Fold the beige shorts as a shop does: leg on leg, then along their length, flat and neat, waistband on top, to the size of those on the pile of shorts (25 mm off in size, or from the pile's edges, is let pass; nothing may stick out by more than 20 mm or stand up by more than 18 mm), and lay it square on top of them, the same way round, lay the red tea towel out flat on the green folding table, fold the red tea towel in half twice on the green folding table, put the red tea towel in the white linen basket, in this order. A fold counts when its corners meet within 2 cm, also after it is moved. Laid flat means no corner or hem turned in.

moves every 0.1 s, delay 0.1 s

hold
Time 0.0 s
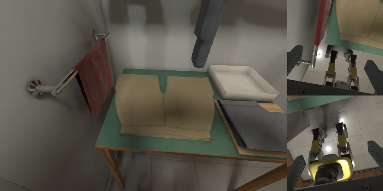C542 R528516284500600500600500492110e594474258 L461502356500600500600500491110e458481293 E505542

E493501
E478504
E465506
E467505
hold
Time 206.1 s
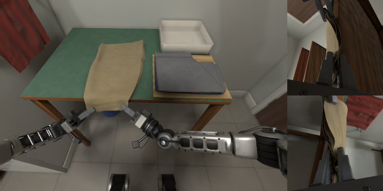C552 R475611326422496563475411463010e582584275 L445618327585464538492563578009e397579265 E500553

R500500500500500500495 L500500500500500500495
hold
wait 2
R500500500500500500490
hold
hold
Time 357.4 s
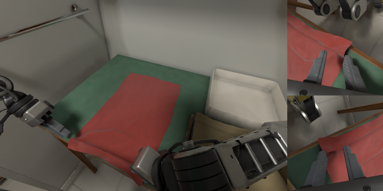C546 R496597275461590521423456545030e585561282 L432598305558579479425561524030e378564248 E511546

R502490501 L498487502
L500496500
hold
L500500500
R498500500499500499509
R493501503498499497500
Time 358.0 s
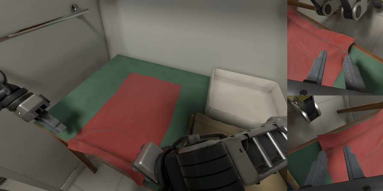C546 R496593275461590521423456545030e586558283 L432594305558579479425561524030e377562249 E511546

R488501507498498495512
R485501510497498493500
R482502511496498492515
R479503512496498491500
R478503512496497490513
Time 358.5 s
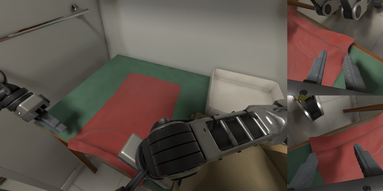C546 R490594279470594515417467545066e575556289 L432594305558579479425561524030e377562249 E511546

R478504511495497489500
R478506511495498489507
R478511510495499489500
R479515509495500489504
R485517507496500491500
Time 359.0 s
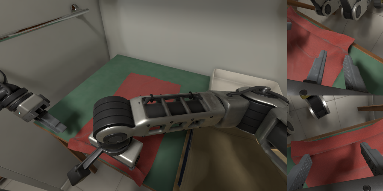C546 R478597285490599505411489544086e554552294 L432594305558579479425561524030e377562249 E511546

R491519504497500494500
R496521502
R498521500
R499513500500500500500
hold
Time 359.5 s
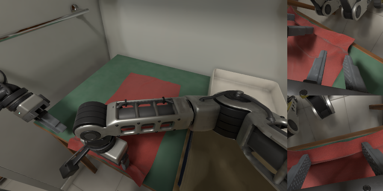C546 R473608287500600500410500544090e545555293 L432594305558579479425561524030e377562249 E511546

hold
hold
hold
R500502500
R500503500
hold
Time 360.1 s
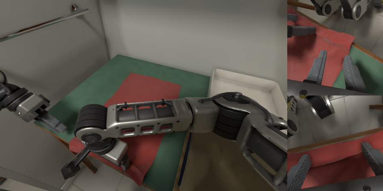C546 R473609287500600500410500544090e545555293 L432594305558579479425561524030e377562249 E511546

hold
hold
R500500499
R500501500
hold
R500501500
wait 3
R500501500
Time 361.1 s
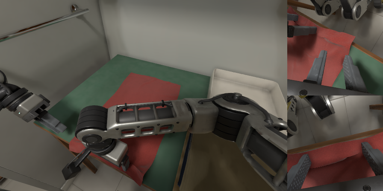C546 R473610287500600500410500544090e545556292 L432594305558579479425561524030e377562249 E511546

hold
R500502500
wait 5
R499502498
R498502496
R498502494
R497502493
R497502493
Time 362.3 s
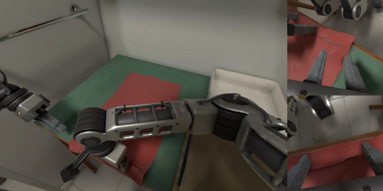C546 R472610286500600501410500544090e544556292 L432594305558579479425561524030e377562249 E511546

R497502493
R497502493
R497502493
R497502494
R498502495
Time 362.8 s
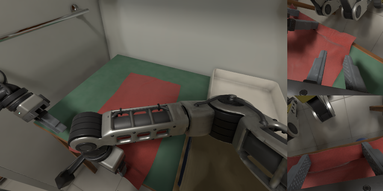C546 R471610284500600501410500544090e543556292 L432594305558579479425561524030e377562249 E511546

hold
hold
hold
R500492498 L502498504501500500500
R501482499499501500497 L504497507502499500503
R505478503501504500500 L505496509503499500500
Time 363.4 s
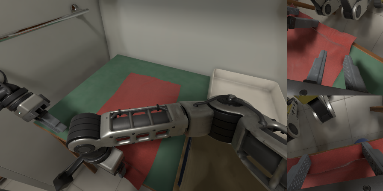C546 R471609283500600500410500544090e542556292 L432593306558579480425561524030e377562250 E511546

R509479505502507500500 L506496510504500500500
R515480508501509499500 L507496511504500500500
R520481511501510499500 L507496511504499501504
R522483514502511499500e521480507 L507496513504499501500
R523485515502511499500e522476507 L507496513504499500503e501500509
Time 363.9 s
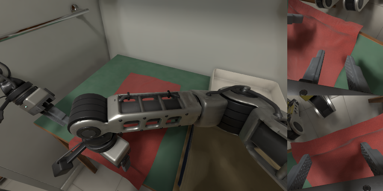C546 R477597286501600502417499555087e547551294 L435591311557581486424559527037e377560254 E511546

R520490515502511500500 L507496513504499500500
R517493514503512501500 L508496513505499500500
R515495513503513501500 L509495515505499500500
R515496513503513501500 L509495515505499500505
R515496514504513501500 L509495516505499500500
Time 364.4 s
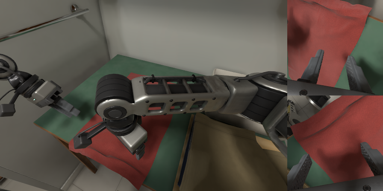C546 R487592294501600507431496573087e558545296 L440589319557582493423556531040e377559259 E511546

R514496514504513501497 L510496516506499501503
R514497514504514502500 L510496517506499501500
R515497514504515502500 L510496517506499500503
R515496515504515502500 L511497517506499500500
R514496515504515502500 L512497517506499500503
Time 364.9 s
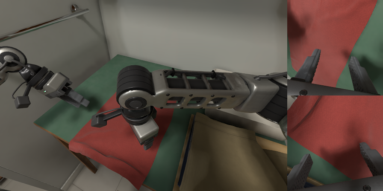C546 R495590301501599514453488587084e567544295 L445586328556583503422552535051e378558266 E511546

R514497514504516502500 L511498518507498501500
R514498514504516502500 L511499519507498501503
R514498515504516502500 L512499519506499501500
R514497515504517502497 L512500519506500501500
R514498515504517502500 L512500519506500502500
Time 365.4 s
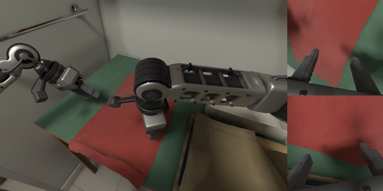C546 R503588309502598521481480596084e573544293 L451585338555582514421546539057e382562273 E511546

R513498515505517502500 L513501519505499503505
R512498516505517502500 L514501519505499503500
R512499517504518502500 L514501519506500502500
R512499517504518502500 L514501519506500502500
R512499517505517502497 L514502520506499503504
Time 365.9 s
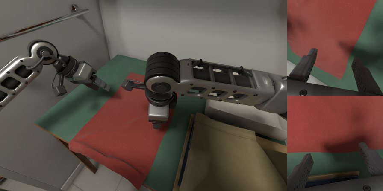C546 R510587318506596528514472595081e577544292 L459586348551583522419539544062e390566282 E511546

R511499518505517502497 L514502519506499503500
R510499519505518503500 L514502519505500503503
R508500518506517504500 L514502519505500503500
R508500518506516506500 L514503519506500503500
R507500518506516507500 L514503519506499503500
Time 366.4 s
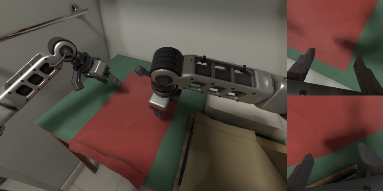C546 R516587328511593534546465582078e579545291 L467587359547583531417529547069e398568290 E511546

R507501517506516507500 L514502519506499502505
R506501516506515506500 L514503519506500502500
R506501516506515506500 L513503519505500503500
R505502516506515507500e501502499 L513503519505500503500
R505502516506515507500 L513503518506500503504
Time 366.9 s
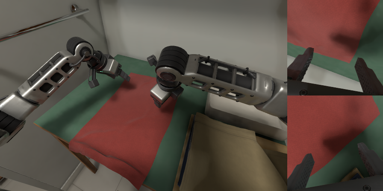C546 R520587337511591541572464560078e581548289 L474589369542581540415520549074e407570296 E511546

R505502516506515506500 L511503517506499502500
R505503516506515506500 L510503517505499502500
R505502517506514506500 L510504517504500502500
R505503516506514506500 L511503517504500502500
R505503516505514506500 L509505516503499502500
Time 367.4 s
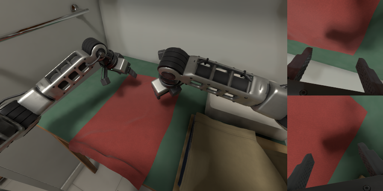C546 R523588346513587547589469533078e580551289 L480590379538579548414511550078e414570301 E511546

R505503517505513506500 L509506515502499501500
R505504517505513506500 L509507514501500501500
R506504517505512505500 L508507514502500502500
R506504518505512505500 L508507514
R506504518505512505500 L508508513502499501500
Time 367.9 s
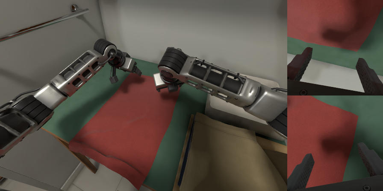C546 R526590355516584552597477507078e578554289 L485594387535578551414507550078e422569305 E511546

R506505518505511505500 L507508513
R506504518504510505500 L507508512502500501500
R506505518504510504500 L506508511
R506506519505509504500 L506508511501499501500
R507509521505508504500 L505508511501499501500
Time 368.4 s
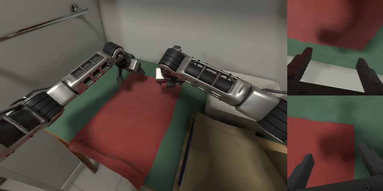C546 R529593365520581555598487485078e574556289 L489598394534577553413504549078e429569307 E511546

R508512523505507504500e492501502 L506507509502500501500
R508516524504507504500e490501502 L504507509
R508517524504506504500e488502502 L504506509501500501500
R507517523504506504500 L504506508
R506514520504505503500 L504506507501499501500
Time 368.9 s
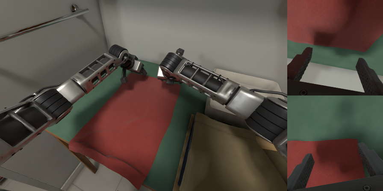C546 R533600378522578558595496470078e568557290 L492602399532577555413501549078e434567309 E511546

R504508512 L502504504
hold
R500499500501500500500
hold
hold
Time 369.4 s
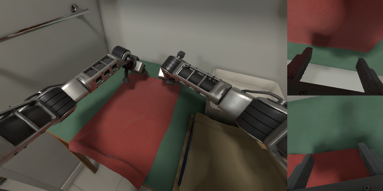C546 R535604383522576561594500466078e564558291 L493604401531577556412500548078e437567310 E511546

R499503500 L500502500
R499505500 L499505500
R498506500 L499507500
R498507500 L499507500
R498507500 L499506499
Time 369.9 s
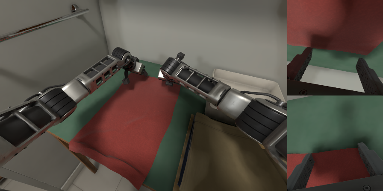C546 R535606383522576561594500466078e564558291 L493606401531577556412500548078e437567309 E511546

R499505500 L499506499
R500503500
hold
hold
hold
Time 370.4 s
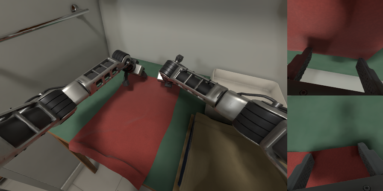C546 R534608383522576561594500466078e563559290 L492608401531577556412500548078e437568309 E511546

R500501500 L500501500
R500502500 L500502500
hold
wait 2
R500501500 L500501501
R500502500
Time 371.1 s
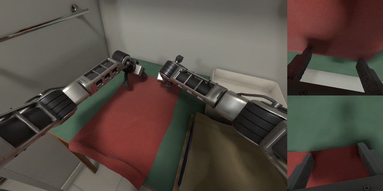C546 R534608383522576561594500466078e562559290 L493609401531577556412500548078e437568309 E511546

L500501500
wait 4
R500503500 L500501500
hold
hold
hold
L500502500
hold
hold
R501503501 L501503502
R502503502 L503503503
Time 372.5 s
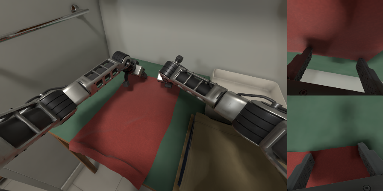C546 R534608383522576561594500466078e562560291 L493609401531576557412500548078e437568309 E511546

R504503503 L504503505
R506503505 L505503506
R507503506 L506503507
R507503505 L507503507
R507503505 L508503507
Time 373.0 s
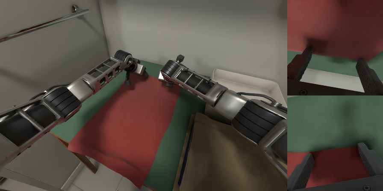C546 R536608385522576561594500466078e562559291 L495609404531577556412500548078e441567310 E511546

R508503506 L508503507
R507503505 L507503507
R506503504 L506503506
R505503504 L505503505
R504503503 L504503504
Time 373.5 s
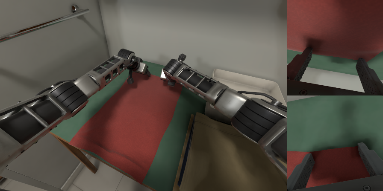C546 R538608387522576561594500466078e562558291 L497609406531577556412500548078e446564312 E511546

R503503502
hold
L502503501
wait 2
R503503503 L502503503
R504503505 L503503504
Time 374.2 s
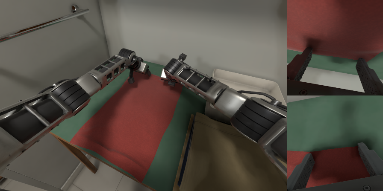C546 R539608388522576561594500466078e561558292 L498609407531577556412500548078e448563313 E511546

R504503506 L503503505
R504502505 L503502505
R504497503 L502498504
R503491501500499500494 L500493502500500500494
R502485499500496500500 L498488501501501499500
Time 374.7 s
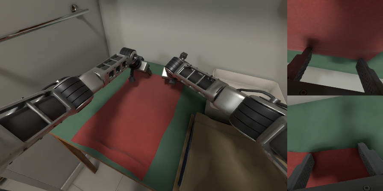C546 R540607389522576561594500466076e560557292 L499608409531577556412500548078e450560313 E511546

R503485498500493500494 L496486500501503499500
R505487497500491500500 L494487501501503499494
R507488496500491500494 L490488503501503500500
R509490495500491500500 L487489504501504500494
R510494495500492500494e522497494 L485490505501503499500
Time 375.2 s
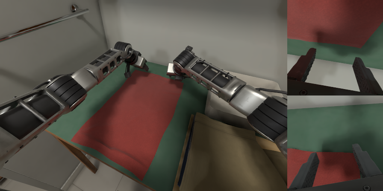C546 R543600387514576563598500479060e570556290 L495602409534576556415500553060e445560314 E511546

R510497495500493501500 L486493505501503499494
R508498496500494500494 L488495504
R505499497 L493498502501501500494
R501500499500499500494
L500501500500500500494
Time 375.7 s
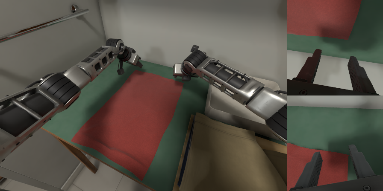C546 R547598385507576564599500490042e579556287 L490599411537574556417500556048e441559314 E511546

R500501500500500500494
R500500500 L500500500500500500494
R500500500500500500497
L500500500500500500497
hold
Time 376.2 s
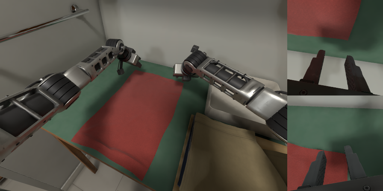C546 R547599385507576564599500490033e579556287 L490599411537574556417500556033e441559314 E511546

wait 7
E500502
E497514
E492535
E488551
E489548
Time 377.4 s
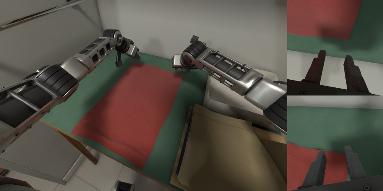C550 R544597387506576564600500491033e578555290 L486597412536574556416500554033e440557314 E510550

hold
hold
hold
hold
hold
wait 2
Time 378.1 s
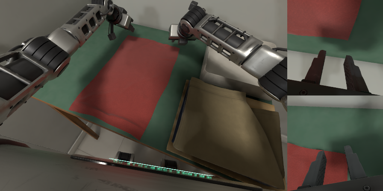C558 R539595391504576565600500495033e576553295 L481595414534574557414500552033e437555315 E509558

R500503500 L500504501
R500507500 L500507501
R500511500 L500510501
R501512500499500500497 L500512501500500500497
R500512499 L501513501
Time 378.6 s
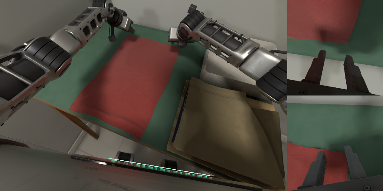C558 R539599391504576564600500495033e576554294 L481599415534574557414500552033e438555315 E509558

R500512499 L501512501
R500511499 L500510501
R500509500 L500509501
R500506500 L500507501
R500503500 L500505501
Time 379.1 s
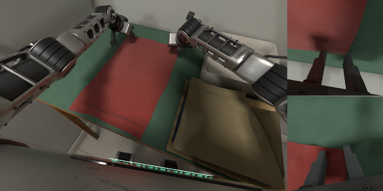C558 R539604391504577564600500495030e574556294 L481605415534574557414500552030e442556315 E509558

R500501500
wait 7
R500501500
R500502500 L500501500
hold
L500501499
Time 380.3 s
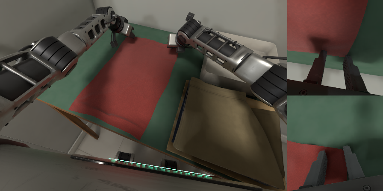C558 R539605391504577564600500495030e574557294 L481605415534574558414500552030e443555315 E509558

hold
L500501500
hold
hold
R500502500 L500502500
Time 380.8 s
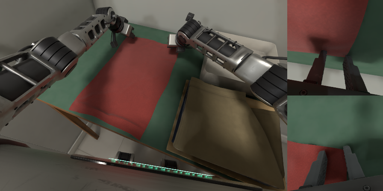C558 R539605391504577564600500495030e574557294 L481605415534574558414500552030e442556315 E509558

hold
hold
L500503500
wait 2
R499502500500500500495 L501503499499500500495
R498502500
R497502500500500500494 L502503498499500500495
R496502500500500500494 L503503498
R496502500499500501494 L504503498500500500495
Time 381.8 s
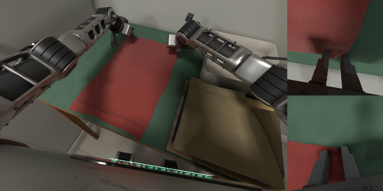C558 R539605391504576565600499494023e574557294 L481605415534574558414500551021e442556315 E509558

R496502500499500501494 L504503497
R496502500500500500495 L503503497499501500496
R496502500500500500496 L503503498
R496502500499500501496 L504503498499500500496
R496502501499500501497 L504503498
